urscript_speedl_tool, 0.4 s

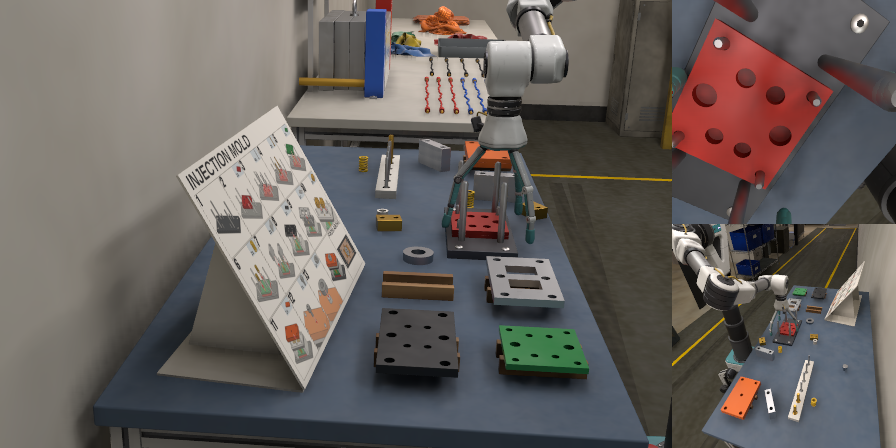R 305 504 1461, 3 100 0, 100 -3 -7, 171, tips 0 -96 200, 78 45 200, -78 45 200. Base. Camera 532, 0 33 94, 100 -1 0

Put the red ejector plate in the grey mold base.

speedl(in_tool([0.000, -0.001, -0.015, 0.00, 0.00, 0.00]), a=5)
rq_move(7)
set_thumb([0.000, 0.000, 0.000])
set_index([0.000, 0.000, 0.000])
set_middle([0.000, 0.000, 0.000])
set_base([0.000, 0.000, 0.000])
